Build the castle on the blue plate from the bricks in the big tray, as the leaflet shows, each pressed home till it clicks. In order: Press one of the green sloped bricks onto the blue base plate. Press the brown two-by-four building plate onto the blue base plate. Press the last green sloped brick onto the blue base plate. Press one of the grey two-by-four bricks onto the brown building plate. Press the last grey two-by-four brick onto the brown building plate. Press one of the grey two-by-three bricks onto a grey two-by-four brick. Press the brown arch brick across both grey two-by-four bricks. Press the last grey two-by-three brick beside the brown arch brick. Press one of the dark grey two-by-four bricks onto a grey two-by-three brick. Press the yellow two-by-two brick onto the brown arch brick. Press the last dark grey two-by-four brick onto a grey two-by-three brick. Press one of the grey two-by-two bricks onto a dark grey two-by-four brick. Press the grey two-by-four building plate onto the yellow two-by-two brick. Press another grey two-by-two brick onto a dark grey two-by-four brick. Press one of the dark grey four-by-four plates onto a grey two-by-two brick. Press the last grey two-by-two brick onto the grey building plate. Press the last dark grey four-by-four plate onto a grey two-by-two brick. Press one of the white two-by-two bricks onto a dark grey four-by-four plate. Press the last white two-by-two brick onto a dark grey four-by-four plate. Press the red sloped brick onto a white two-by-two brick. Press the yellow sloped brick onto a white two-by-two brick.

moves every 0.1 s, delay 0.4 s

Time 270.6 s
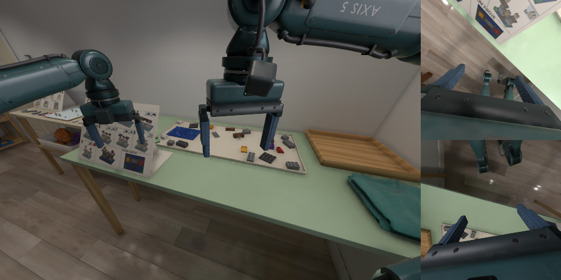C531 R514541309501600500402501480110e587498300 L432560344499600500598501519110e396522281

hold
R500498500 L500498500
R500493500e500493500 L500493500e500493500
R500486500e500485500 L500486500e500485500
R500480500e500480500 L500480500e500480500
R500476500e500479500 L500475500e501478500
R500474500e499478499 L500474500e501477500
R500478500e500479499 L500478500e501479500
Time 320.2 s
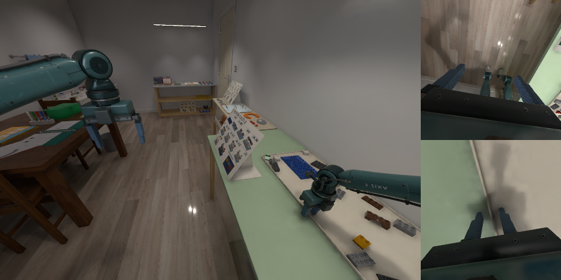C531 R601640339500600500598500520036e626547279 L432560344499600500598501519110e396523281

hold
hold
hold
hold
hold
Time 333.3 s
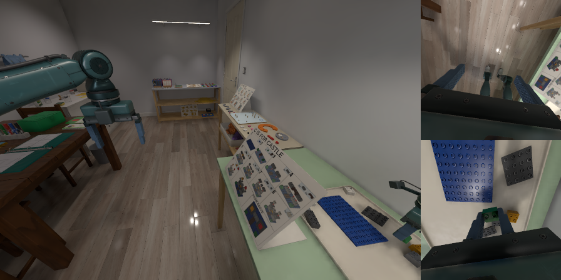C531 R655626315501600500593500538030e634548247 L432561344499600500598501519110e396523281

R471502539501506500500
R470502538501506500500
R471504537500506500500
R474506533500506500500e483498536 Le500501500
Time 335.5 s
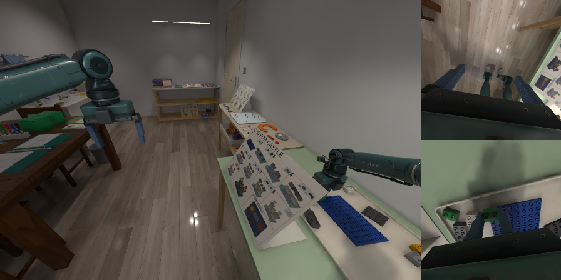C531 R622635357500600500599500515030e621547289 L432560344499600500598501519110e396523281

R506505493500502500500
R505506494
R502504498
R500503500
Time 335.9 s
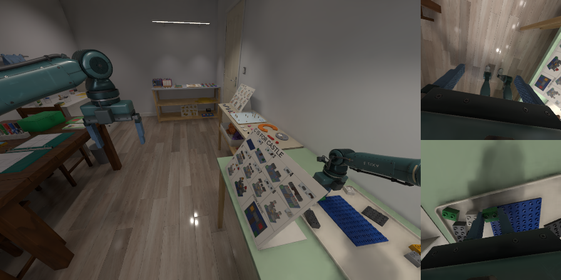C531 R622635356500600500599500515030e621547289 L432560344499600500598501519110e396523281

R500503500
hold
hold
hold
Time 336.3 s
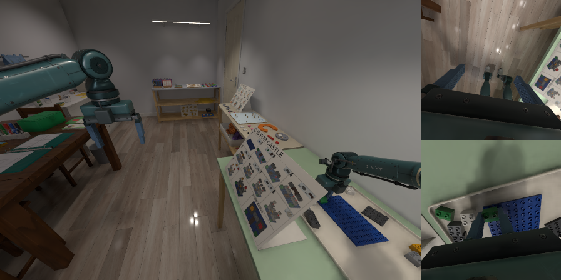C531 R623637355500600500599500513030e621548287 L432560344499600500598501519110e396523281

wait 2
R501501501
R501501502
hold
R500502500
R500504500
R500507500
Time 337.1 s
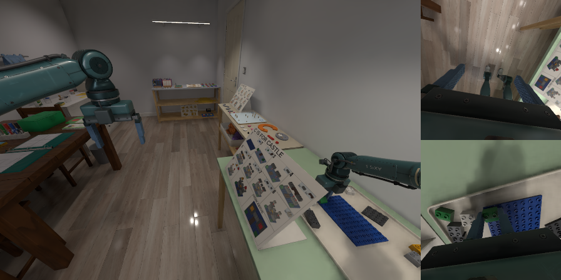C531 R624637355500600500599500513030e621548288 L432560344499600500598501519110e396523281

R500509500
R500510500
hold
R500508500
R500505500
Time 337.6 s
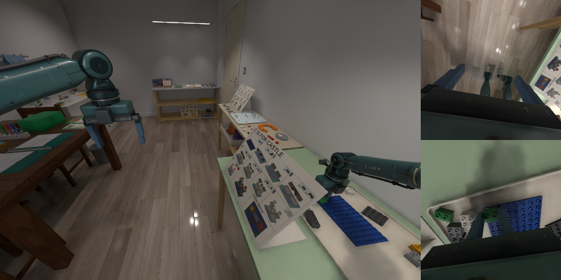C531 R624638355500600500599500514030e621548289 L432560345500600500598501519110e396523281

R500501500
hold
R500500500
hold
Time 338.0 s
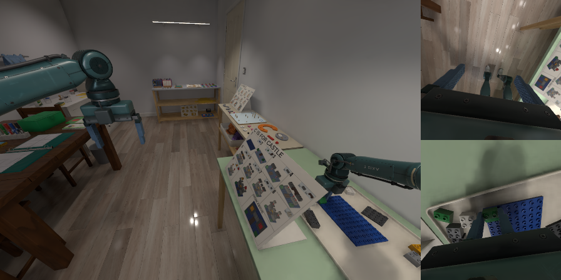C531 R624638355500600500599500513030e621549289 L432560345500600500598501519110e396523281

hold
R500500500500500500510
R500500500500500500507
hold
hold
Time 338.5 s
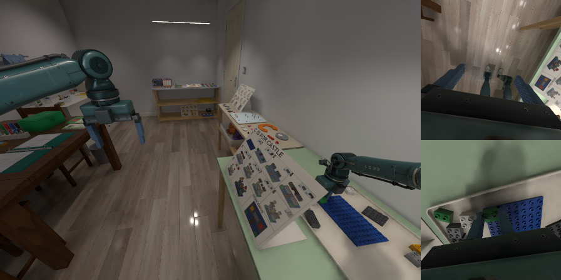C531 R624638355500600500599500513030e621548288 L432560344499600500598501519110e396523281

R500497500
R500490500
R502483498500501499500
R504479495500503499500
R511480486500507500500
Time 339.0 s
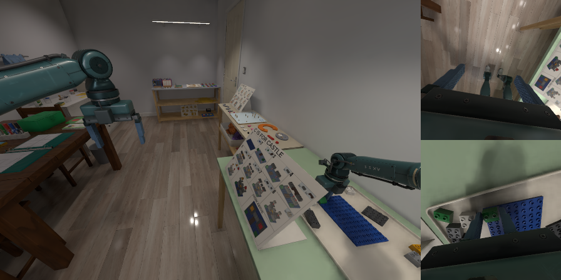C531 R624638355500600500599500513037e621548288 L432560344499600500598501519110e396523281

R520486474500512501500
R526492466500516500500
R528496463500517500500
R529499462500518500500
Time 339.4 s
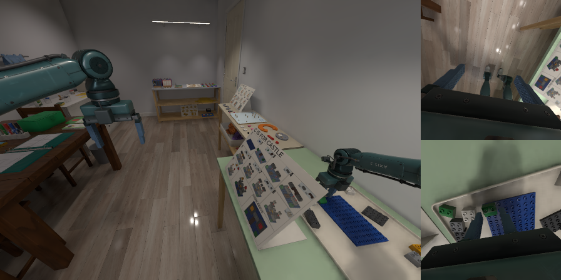C531 R625630353501600500600499510037e625546282 L432560344499600500598501519110e396523281

R529500462500518500500
R529500462500517500500
R528500462500517501500e504506466
R529500461499518501500e503506467
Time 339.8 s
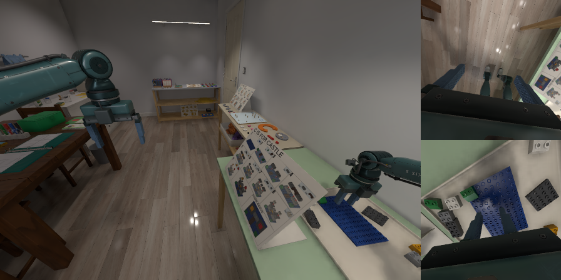C531 R635627340501600500599499489037e630546270 L432560344499600500598501519110e396523281

R529500462499517500500e501506470
R529500462500517499500
R528500463500517500500
R530500461500518500500
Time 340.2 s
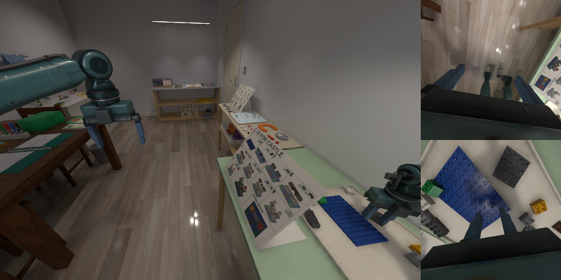C531 R649626323500600501593500462037e633548253 L432560344500600500598501519110e396523281

R530499462500518500500
R529499462500517500500e497504480
R529500462500517500500e496505481
R528502462500517500500e497503485
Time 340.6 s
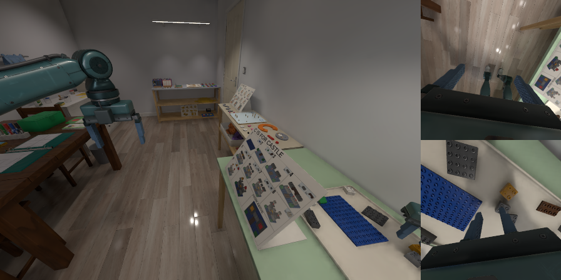C531 R661626307500600500579500439037e633549240 L432560344499600500598501519110e396523281

R527503464499517500500e497501490
R524506469499515499500e498504494
R517510478500510499500
R510511488500506500500
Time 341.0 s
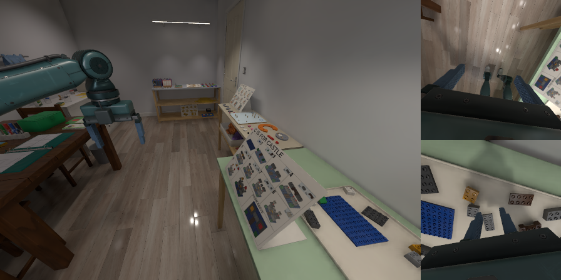C531 R675626289500600501560501420037e632551231 L432560344499600500598501519110e396523281

R504510496
R500508500
hold
R500501500
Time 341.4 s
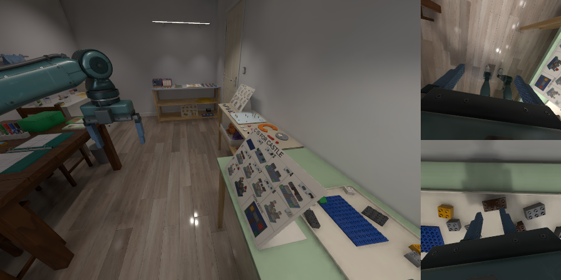C531 R685629276500600500541500409037e631552228 L432560344499600500598501519110e396523281

hold
hold
hold
R500500500500500500534
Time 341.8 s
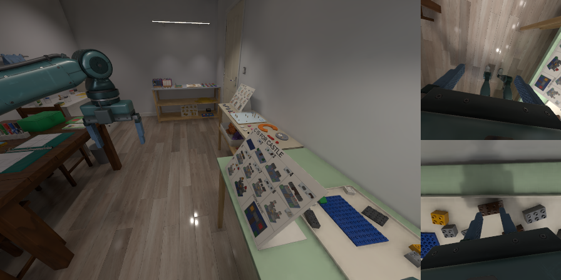C531 R686632275500600500539500408037e632553229 L432560344499600500598501519110e396523281

hold
hold
hold
hold
hold
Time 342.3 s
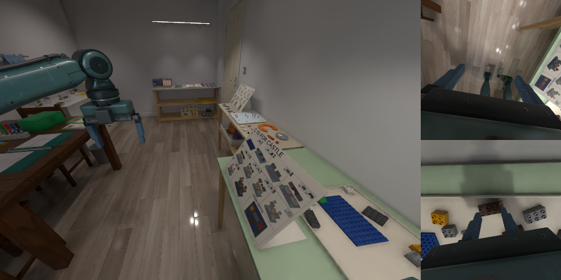C531 R686632275500600500539500408047e632553229 L432560344499600500598501519110e396523281

R499503500
R498510499
R498514499
R499513500
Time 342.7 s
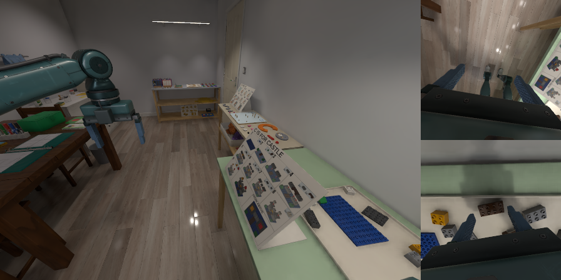C531 R686632275500600500539500408071e632553229 L432560344499600500598501519110e396523281

R500509500
R500506500
R500503500
hold
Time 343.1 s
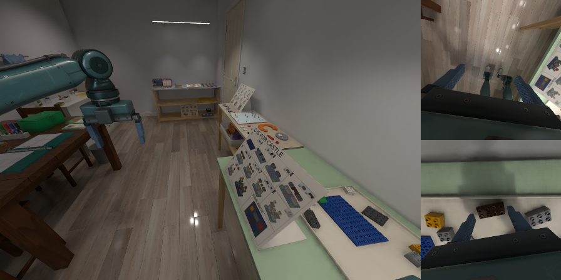C531 R685637275500600500539500408071e631554229 L432560344499600500598501519110e396523281

hold
R500500499500501500460
R500500499500501500460
R500500500500500500460
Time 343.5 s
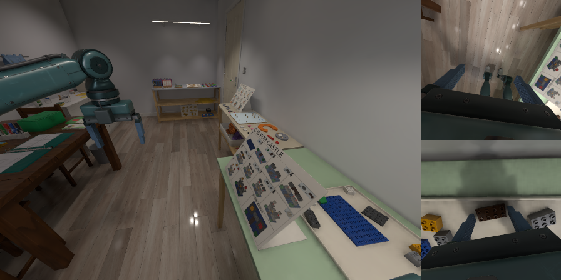C531 R685639275500600500539500408071e632555230 L432560344499600500598501519110e396523281

R500500500500500500460
R500500500500500500490
R500500500500500500490
R500496500500499500490
R499490501
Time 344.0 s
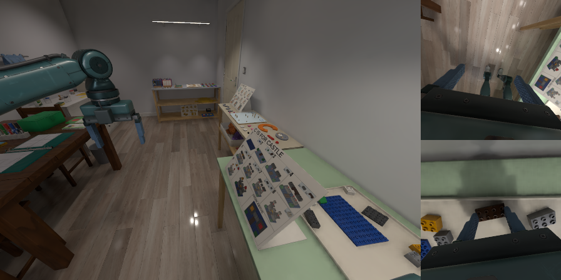C531 R685639275500600500538500407057e632555230 L432560344499600500598501519110e396523281

R495484506500496500500
R488480513500491500500
R481483520500486500500e500494496
R476489526500484500500e500499499
R474494529500483501500
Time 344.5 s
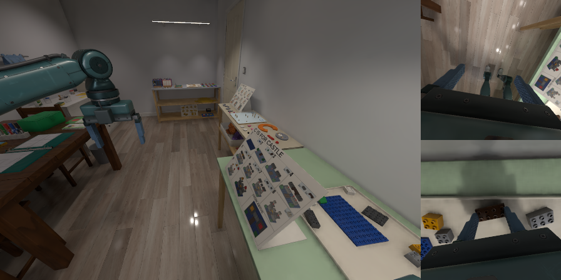C531 R685636275500600500539500408057e631553229 L432560344499600500598501519110e396523281

R474498529500482501500
R473499530500481500500
R473499530500482500500
R473499529500482500500
